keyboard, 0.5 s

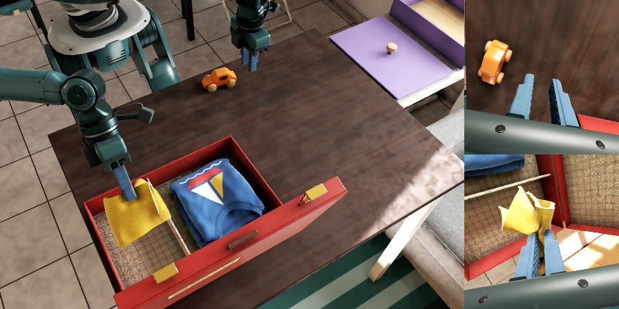R -197 712 429, 27 84 -48, 42 -55 -72, 8. L 45 785 871, 0 100 0, 53 0 -85, 22. Base. Camera 924, 0 81 59, 100 0 0

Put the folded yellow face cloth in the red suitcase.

R> d15 f17 s53 x4
